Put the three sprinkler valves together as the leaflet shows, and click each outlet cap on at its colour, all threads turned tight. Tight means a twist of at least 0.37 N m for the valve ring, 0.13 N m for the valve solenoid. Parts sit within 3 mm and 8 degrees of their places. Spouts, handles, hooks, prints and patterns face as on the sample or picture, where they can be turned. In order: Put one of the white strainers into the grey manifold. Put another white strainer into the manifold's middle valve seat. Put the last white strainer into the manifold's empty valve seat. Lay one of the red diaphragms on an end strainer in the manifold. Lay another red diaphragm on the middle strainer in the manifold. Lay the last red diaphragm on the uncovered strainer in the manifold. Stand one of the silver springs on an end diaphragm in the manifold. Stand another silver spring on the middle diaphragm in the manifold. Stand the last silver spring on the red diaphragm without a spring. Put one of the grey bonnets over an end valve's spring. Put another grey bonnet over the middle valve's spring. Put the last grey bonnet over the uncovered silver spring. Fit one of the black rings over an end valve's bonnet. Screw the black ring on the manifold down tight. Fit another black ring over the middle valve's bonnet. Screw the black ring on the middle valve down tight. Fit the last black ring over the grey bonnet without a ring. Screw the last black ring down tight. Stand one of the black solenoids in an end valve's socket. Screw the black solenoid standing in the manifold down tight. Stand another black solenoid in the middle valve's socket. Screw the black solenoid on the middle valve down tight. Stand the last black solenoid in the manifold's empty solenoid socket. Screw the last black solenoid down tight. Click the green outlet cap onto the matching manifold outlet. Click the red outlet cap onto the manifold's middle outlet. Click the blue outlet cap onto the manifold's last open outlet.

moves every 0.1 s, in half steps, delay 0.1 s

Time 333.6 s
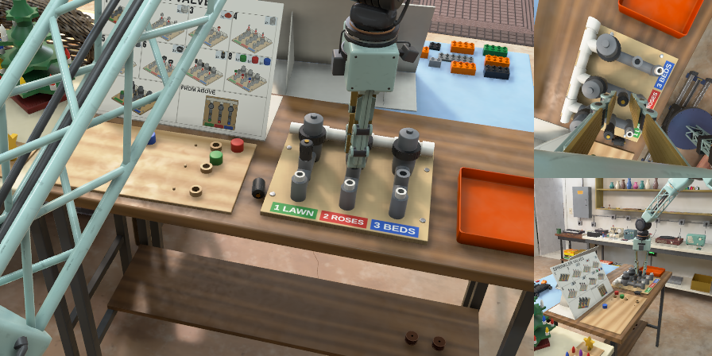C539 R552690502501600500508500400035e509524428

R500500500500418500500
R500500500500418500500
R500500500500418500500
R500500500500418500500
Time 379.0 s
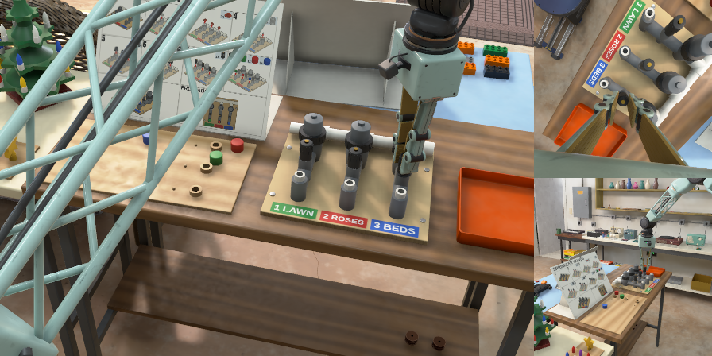C539 R575690496500600500486500599023e522529423

R500500500500580500500
R500500500500582500500
R499500502500582500500
R499500502500582500500
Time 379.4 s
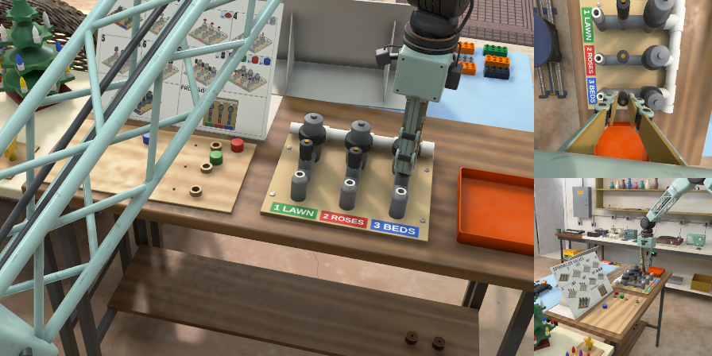C539 R575690496500600500544500590023e522529423

R499500502500582500500
R500500500500582500500
R500500500500582500500
R499500502500582500500
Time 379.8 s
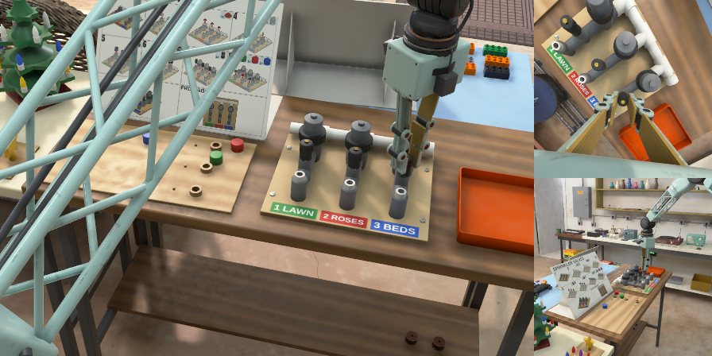C539 R575690496500600500587500549023e522529423

R499500502500582500500
R499500502500582500500
R500500500500582500500
R500500500500582500500
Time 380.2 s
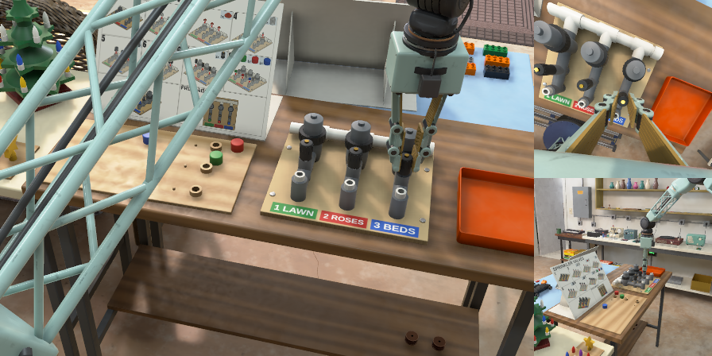C539 R575690496500600500600500491023e522529423

R500500500500582500500
R499500502500582500500
R499500502500582500500
R502500501500582500500
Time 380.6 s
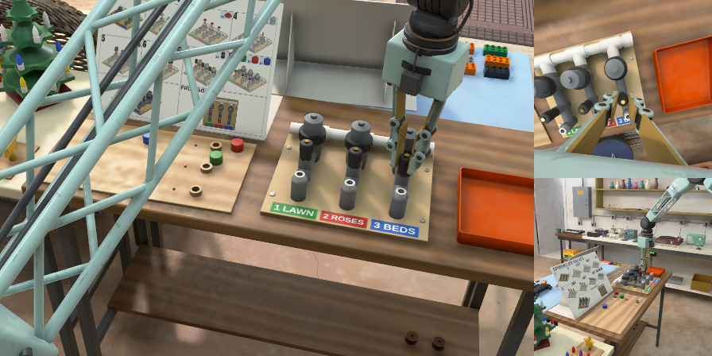C539 R575690496500600500577500436023e522529423

R502500501500582500500
R502500501500582500500
R500500500501582498500
R500500500500582500500
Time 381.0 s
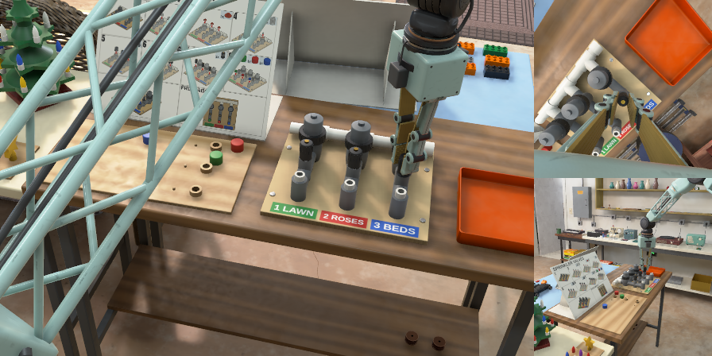C539 R575690496500600500528500404023e522529423

R500500500500584500500
R502500501500584500500
R500500500500584500500
R500500500500586500500
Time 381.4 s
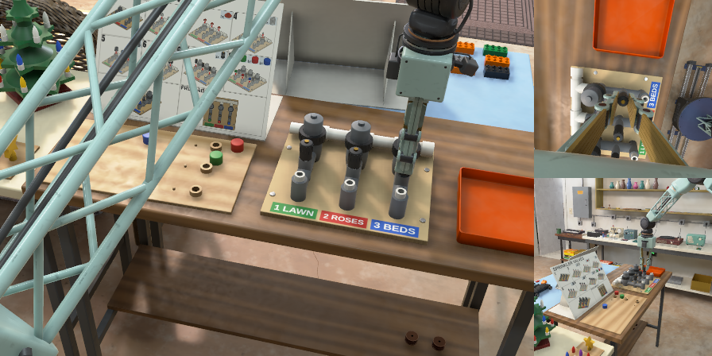C539 R575690496500600500467500405023e522529423

R500500500500586500500
R500500500500586500500
R500500500500586500500
R500500500500586500500
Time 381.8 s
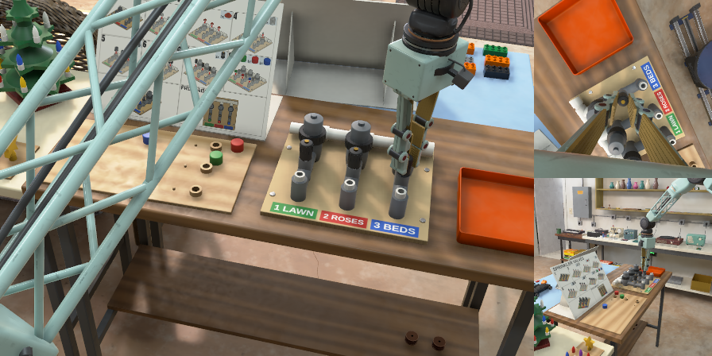C539 R575690496500600500418500443023e522529423

R500500500500584500500
R500500500500584500500
R500500500500586500500
R500500500500578500500
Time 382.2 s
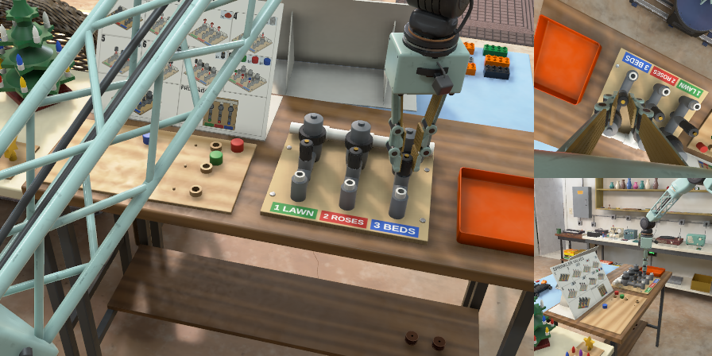C539 R575690496500600500400500502023e522529423

R500500500500564500500
R500500500500542500500
R500500500500520500500
hold
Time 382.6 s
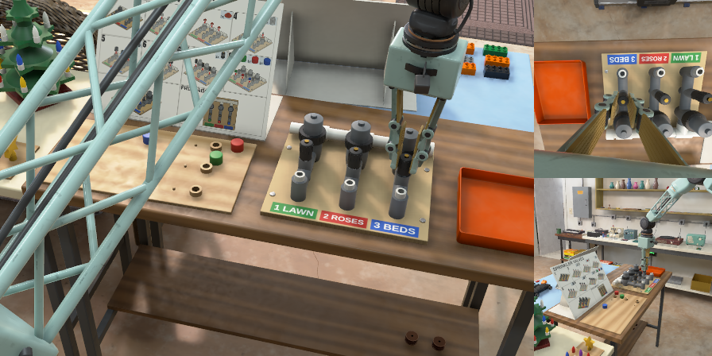C539 R575690496500600500409500541023e522529423

hold
R500500500500500500511
hold
hold
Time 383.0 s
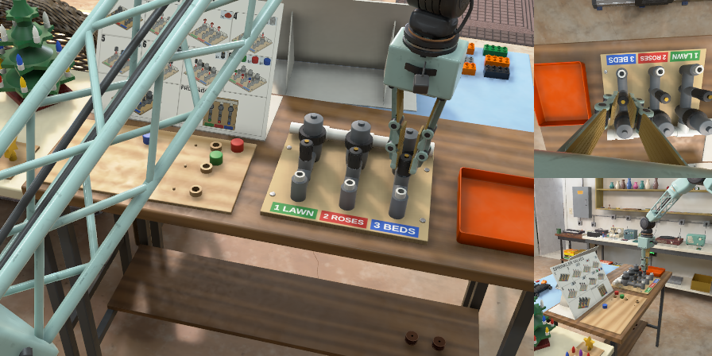C539 R575690496500600500409500542023e522529423

hold
R500500500500494500500
R500500500500470500500
R500500500500444500500
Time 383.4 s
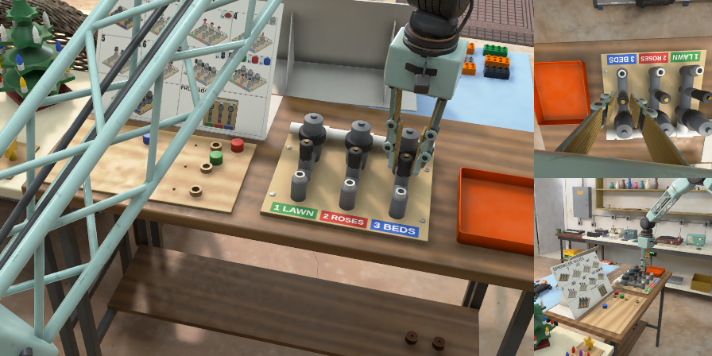C539 R575690496500600500408500538035e522529423

R500500500500428500500
R500500500500420500500
R500500500500418500500
R500500500500418500500
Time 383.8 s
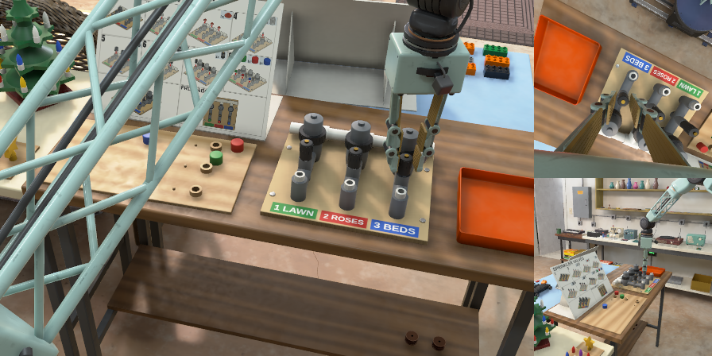C539 R575690496500600500401500486035e522529424

R500500500500418500500
R500500500500418500500
R500500500500418500500
R500500500500418500500
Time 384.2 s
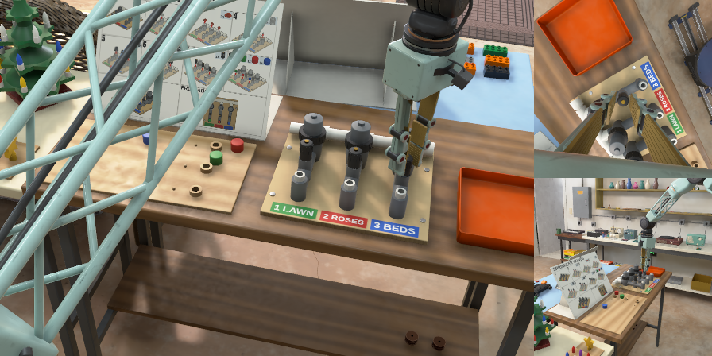C539 R575690496500600500426500432035e522529424

R500500500500418500500
R500500500500418500500
R500500500500416500500
R500500500500418500500
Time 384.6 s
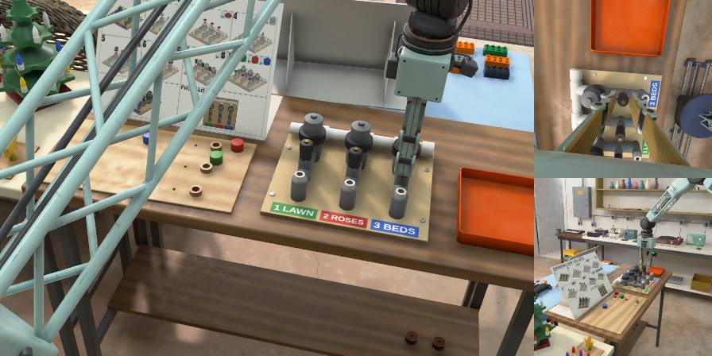C539 R575690496500600500478500403035e522529423

R500500500500418500500
R500500500500418500500
R500500500500418500500
R500500500500418500500
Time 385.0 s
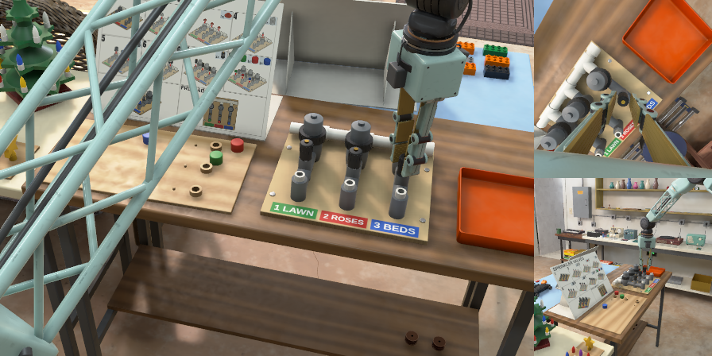C539 R575690496500600500537500407035e522529423

R500500500500418500500
R500500500500418500500
R500500500500418500500
R500500500500418500500
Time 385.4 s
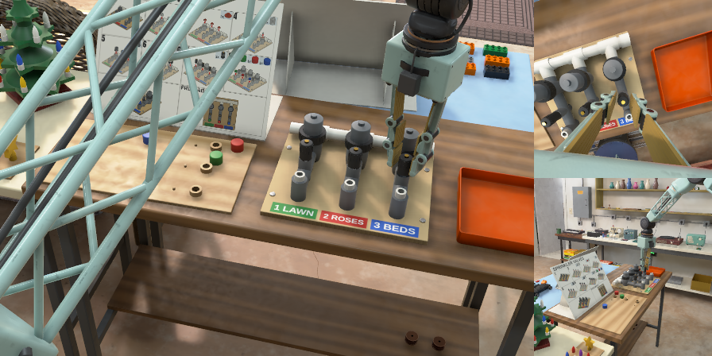C539 R575690496500600500583500444035e522529423

R500500500500416500500
R500500500500416500500
R500500500500418500500
R500500500500418500500
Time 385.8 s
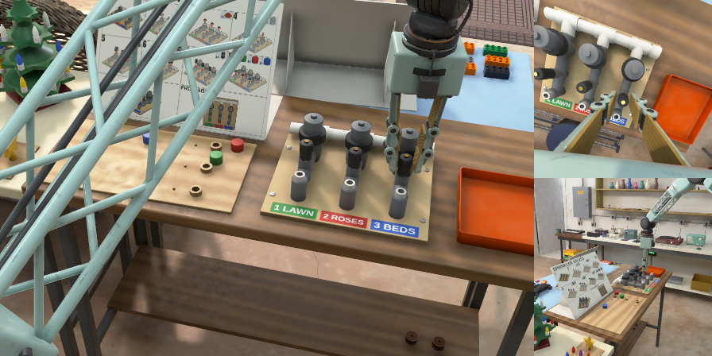C539 R575690496500600500600500502035e522529423

R500500500500418500500
R500500500500418500500
R500500500500418500500
R500500500500418500500
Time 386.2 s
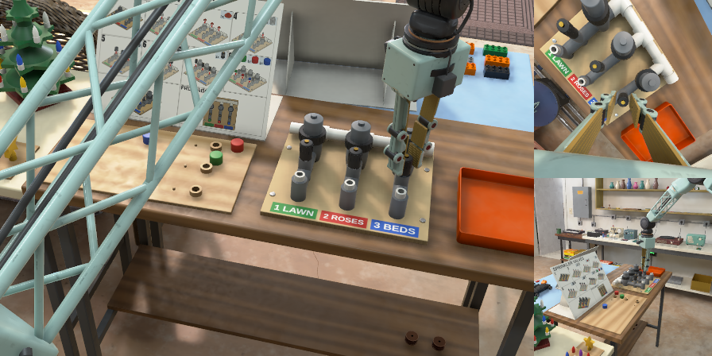C539 R575690496500600500581500558035e522529423

R500500500500418500500
R500500500500418500500
R500500500500416500500
R500500500500416500500
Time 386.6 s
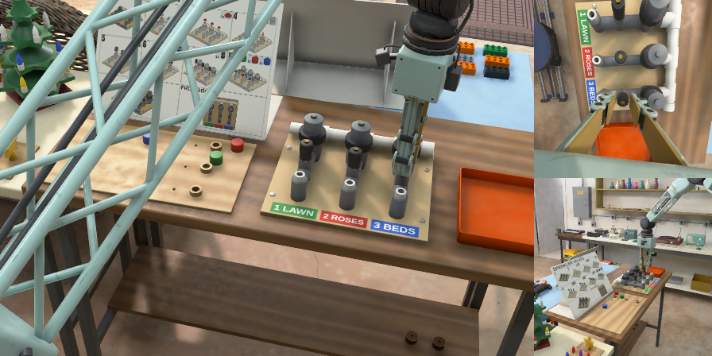C539 R575690496500600500534500594035e522529423

R500500500500418500500
R500500500500418500500
R500500500500418500500
R500500500500420500500
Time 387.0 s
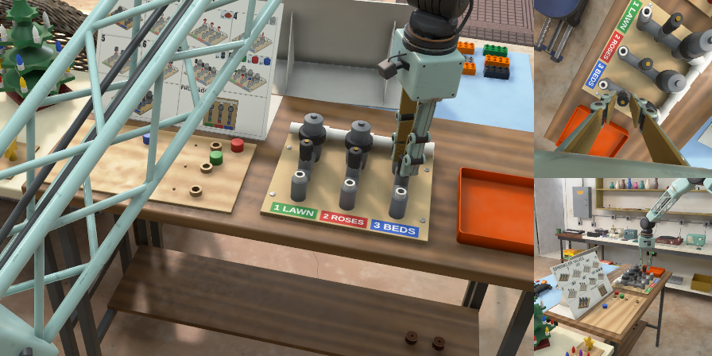C539 R575690496500600500474500597035e522529424

R500500500500432500500
R500500500500448500500
R500500500500470500500
hold
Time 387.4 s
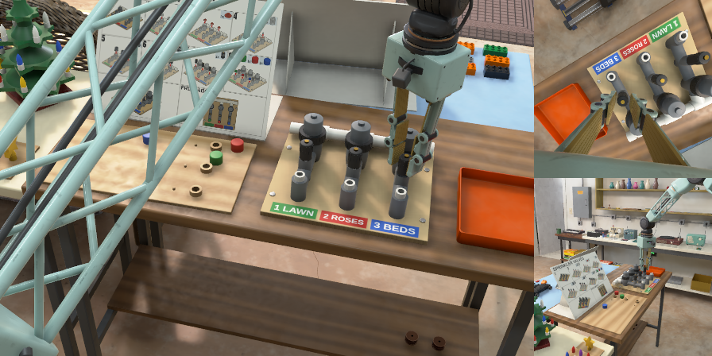C539 R575690496500600500434500575035e522529424

hold
hold
R500500500500500500484
hold
hold
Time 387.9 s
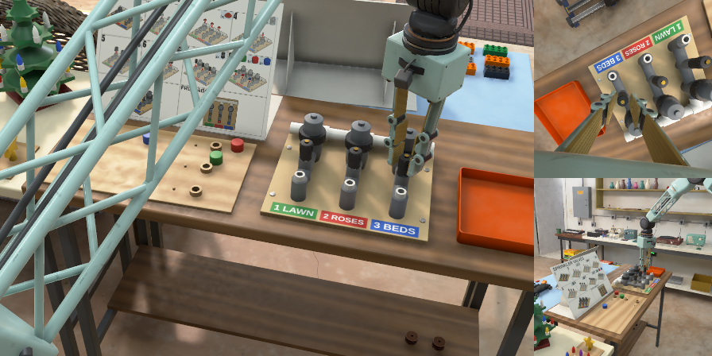C539 R575690496500600500433500574035e522529424

hold
R500500500
hold
R500500500502516501494
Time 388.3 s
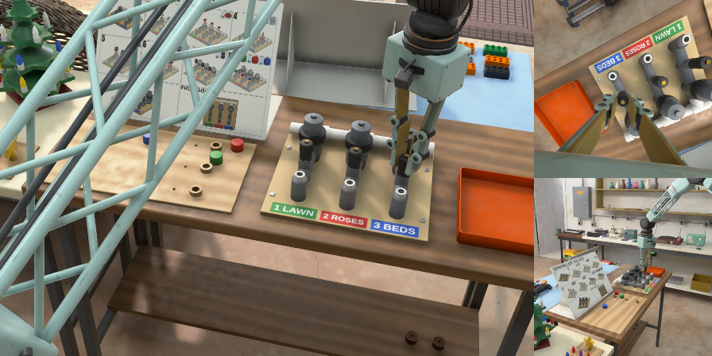C539 R575690496500600500433500574023e522529424

R500500500502542501500
R500500500500566500500
R500500500500576500500
R500500500500582500500
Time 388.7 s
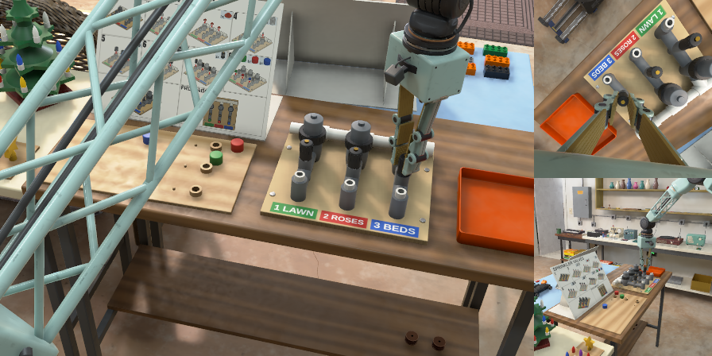C539 R575690496500600500461500592023e522529423

R500500500500582500500
R500500500500582500500
R500500500500582500500
R500500500500584500500
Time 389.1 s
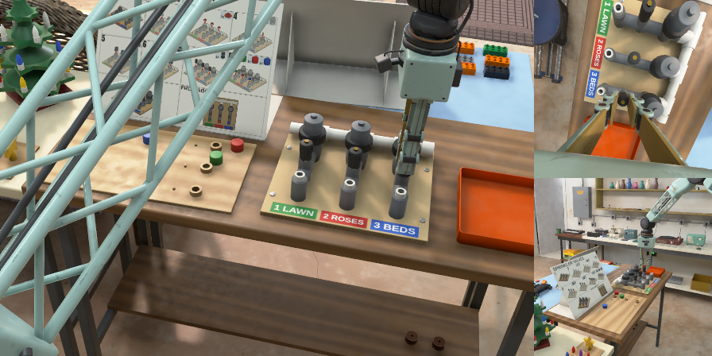C539 R575690496500600500521500598023e522529423

R500500500500582500500
R500500500500582500500
R499500502500582500500
R499500502500582500500
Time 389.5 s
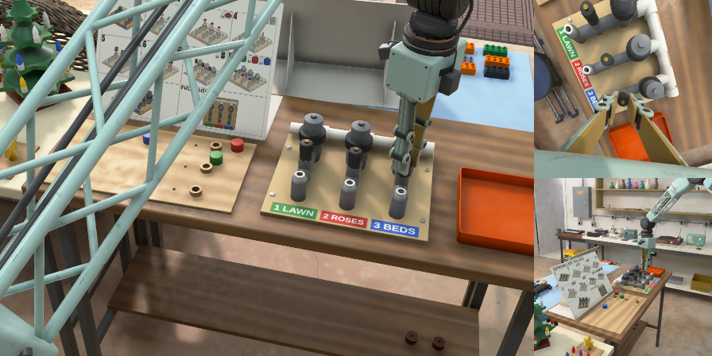C539 R575690496500600500572500569023e522529423

R500500500500582500500
R500500500500582500500
R500500500500582500500
R499500502500582500500
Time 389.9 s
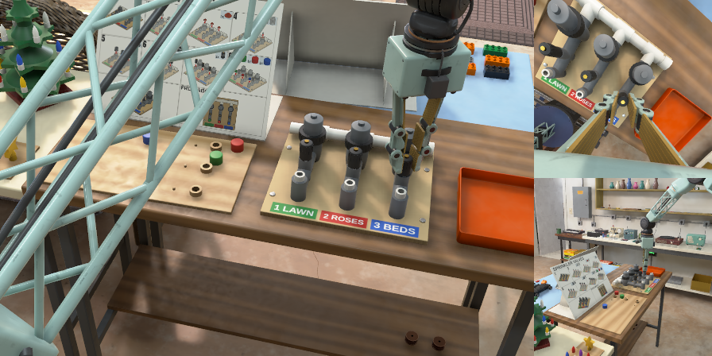C539 R575690496500600500599500516023e522529423

R500500500500582500500
R500500500500582500500
R500500500500584500500
R500500500500584500500
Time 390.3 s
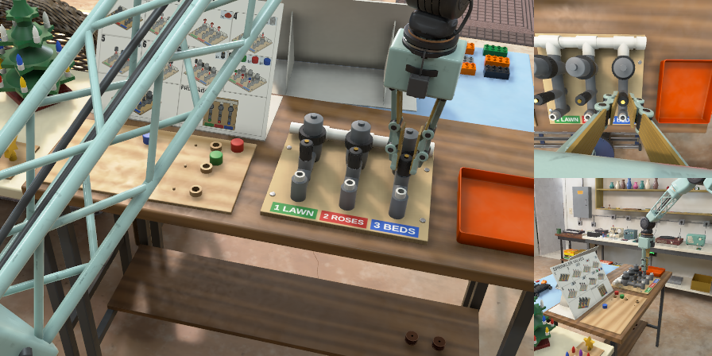C539 R575690496500600500590500457023e522529423

R500500500500582500500
R500500500500582500500
R500500500500582500500
R500500500500582500500
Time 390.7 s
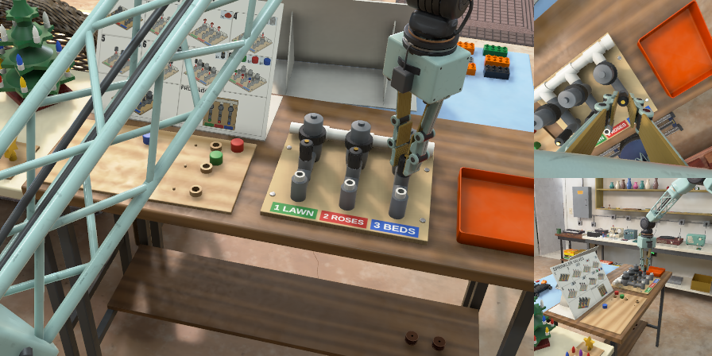C539 R575690496500600500550500413023e522529423

R500500500500582500500
R500500500500582500500
R500500500500582500500
R500500500500582500500
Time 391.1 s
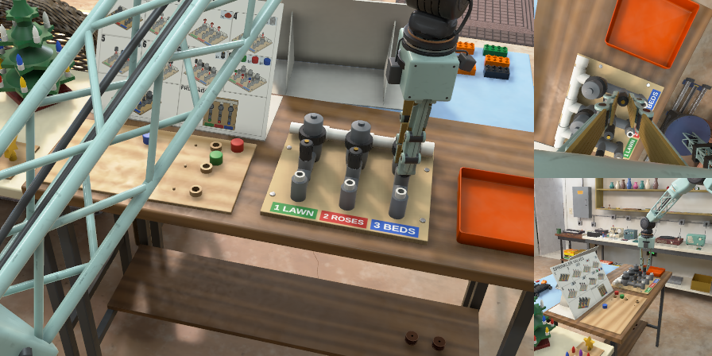C539 R575690496500600500492500400023e522529423

R500500500500582500500
R500500500500582500500
R500500500500582500500
R500500500500582500500
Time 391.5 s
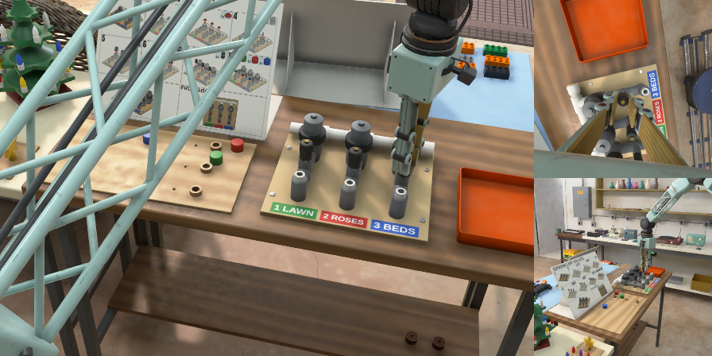C539 R575691496500600500437500423023e522529424

R500500500500584500500
R500500500500582500500
R500500500500582500500
R500500500500582500500
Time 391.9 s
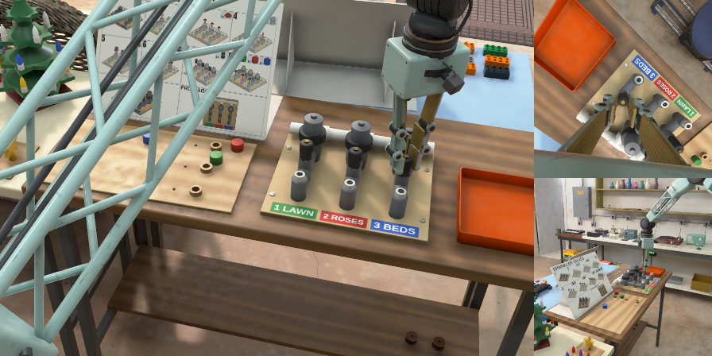C539 R575691496500600500404500472023e522529424

R500500500500582500500
R500500500500576500500
R500500500500562500500
R500500500500542500500
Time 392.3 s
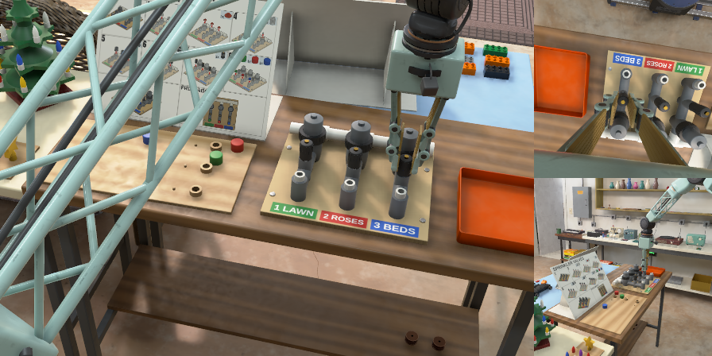C539 R575691496500600500404500529023e522529424

hold
hold
R500500500500500500500
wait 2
R500500500500500500511
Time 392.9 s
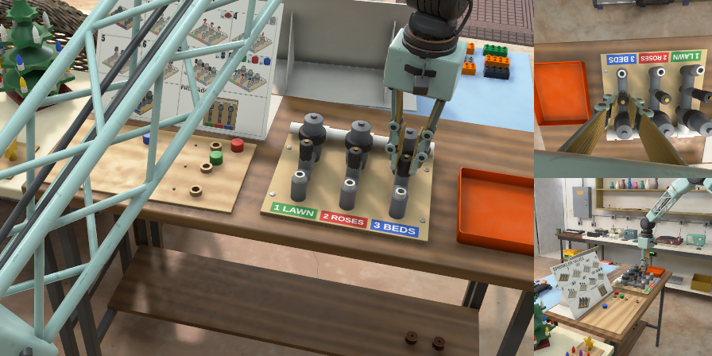C539 R575691496500600500409500541023e522529424

hold
hold
hold
hold
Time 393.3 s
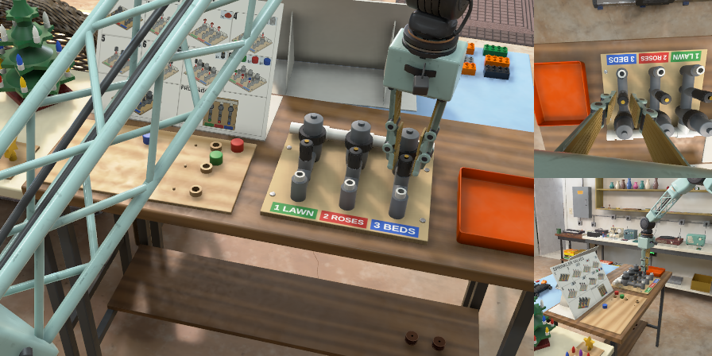C539 R575691496500600500409500541035e522529424

hold
R500500500500484500500
R500500500500458500500
R500500500500436500500
R500500500500424500500
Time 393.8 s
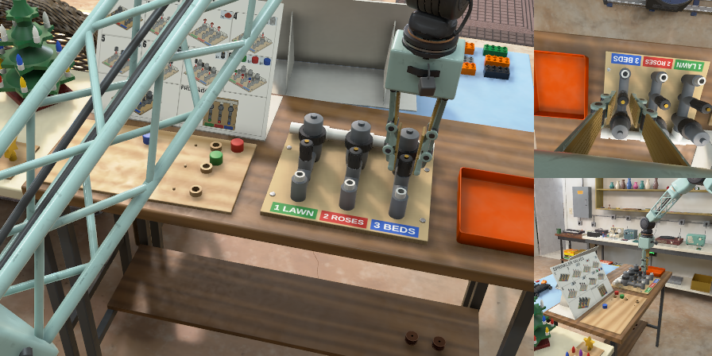C539 R575691496500600500403500522034e522529424

R500500500500418500500
R500500500500418500500
R500500500500418500500
R500500500500418500500
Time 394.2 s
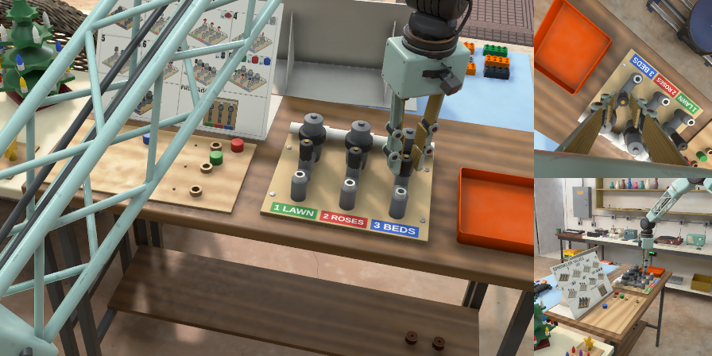C539 R575691496500600500407500464034e522529424

R500500500500418500500
R500498500500418500500
R500498500500418500500
R500500500500418500500
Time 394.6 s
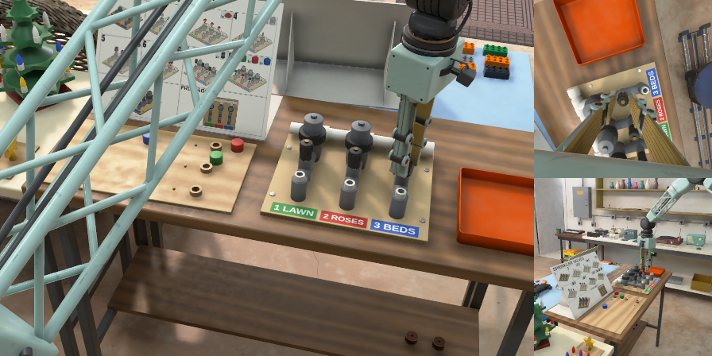C539 R575690496500600500444500417034e522529423

R500502500500418500500
R500500500500418500500
R500500500500418500500
R500500500500418500500
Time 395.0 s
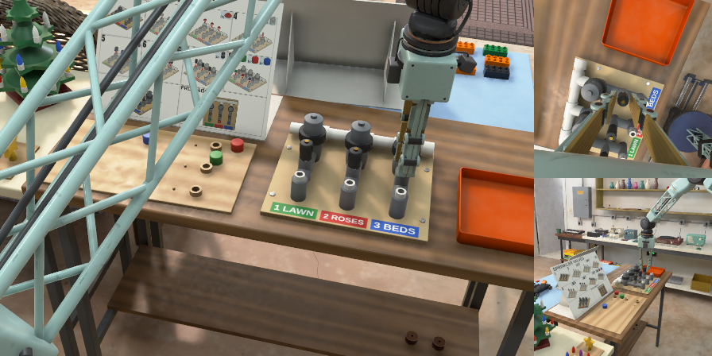C539 R575691496500600500500500400034e522529423

R500500500500418500500
R500500500500418500500
R500500500498418499500
R500500500498418499500
